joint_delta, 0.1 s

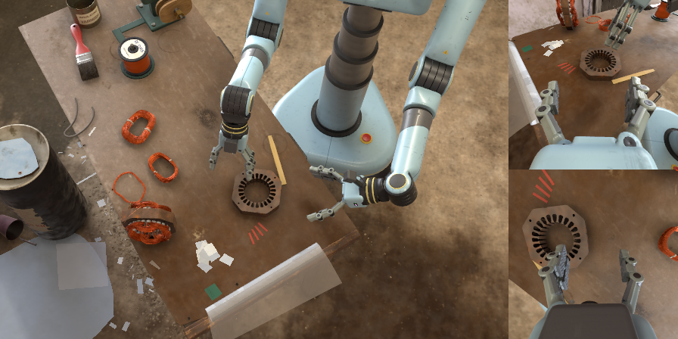R joints 24 4 95 4 -94 -2, 565 -261 61, 35 1 -94, 4 -100 0, 83. L joints 39 -8 54 57 -80 94, 597 -44 91, 10 -90 -43, -99 -11 0, 104. Torso joints 382. Camera 1181 -66 1377, -43 -9 -90, -24 97 1

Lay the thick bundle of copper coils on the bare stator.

R470576547552481531520 L499496489506510488500
